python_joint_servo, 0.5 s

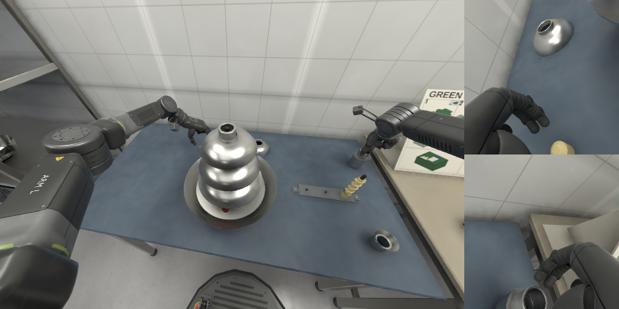R joints 108 43 -120 64 70 -59 77, 672 -432 101, 0 0 -100, 71 -70 0, 46, tips 15 17 125, 23 78 126, 6 77 125, -10 40 66, -21 39 59. L joints 92 36 -98 46 128 -57 -63, 665 268 60, 0 0 -100, -50 87 0, 47, tips 15 -16 124, 24 -78 126, 6 -78 125, -10 -41 66, -22 -39 60. Torso joints 196. Base. Head 10 39. Camera 150 15 559, 66 14 -73, 17 -98 -3
right.servo_j([1.888, 0.748, -2.098, 1.114, 1.217, -1.026, 1.345])
right.gripper.move(0.046)
right.move_thumb(0.015, 0.017, 0.125)
right.move_index(0.023, 0.078, 0.126)
right.move_middle(0.006, 0.077, 0.125)
right.move_ring(-0.010, 0.040, 0.066)
right.move_little(-0.021, 0.039, 0.059)
left.servo_j([1.609, 0.621, -1.711, 0.797, 2.229, -0.997, -1.101])
left.gripper.move(0.047)
left.move_thumb(0.015, -0.016, 0.124)
left.move_index(0.024, -0.078, 0.126)
left.move_middle(0.006, -0.078, 0.125)
left.move_ring(-0.010, -0.041, 0.066)
left.move_little(-0.022, -0.039, 0.060)
torso.move(0.196)
base.move(0.000, 0.000, 0.000)
head.move(0.175, 0.682)

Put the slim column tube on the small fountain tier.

right.servo_j([1.849, 0.745, -2.095, 1.107, 1.190, -0.995, 1.377])
right.gripper.move(0.043)
right.move_thumb(0.015, 0.018, 0.124)
right.move_index(0.023, 0.076, 0.126)
right.move_middle(0.006, 0.076, 0.125)
right.move_little(-0.021, 0.039, 0.060)
left.move_index(0.024, -0.077, 0.126)
left.move_little(-0.021, -0.039, 0.059)
